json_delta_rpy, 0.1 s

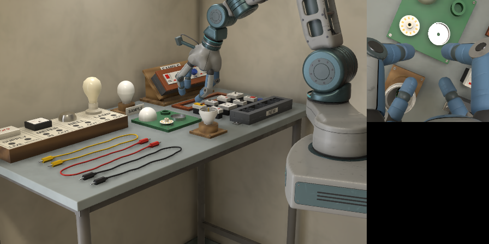R 533 -284 970, 39 -12 -91, -62 -77 -16, 56, tips 0 -38 158, 38 0 157, 0 37 158, -37 0 157. Camera -6 1264 1368, 33 -90 -29, -94 -35 -1

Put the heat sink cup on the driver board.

{"arm": {"position": {"x": 9.8, "y": -6.3, "z": -5.0}, "rotation": {"roll": 1.6, "pitch": -0.3, "yaw": -3.5}}}
